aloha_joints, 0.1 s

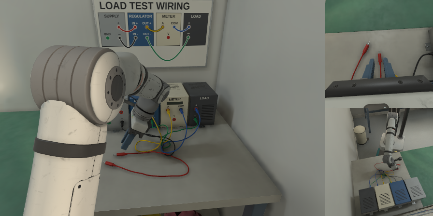R joints -5 24 93 28 77 -123, 550 147 55, -24 44 -87, 88 47 0, 22. Torso joints 268. Base. Camera 54 -167 480, 84 30 -45, 34 -94 1
[-0.091, 0.427, 1.626, 0.489, 1.341, -2.148, 0.20, 0.268, 0.000, 0.000, 0.000]

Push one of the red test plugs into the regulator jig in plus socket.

[-0.102, 0.442, 1.657, 0.500, 1.293, -2.156, 0.20, 0.268, 0.000, 0.000, 0.000]
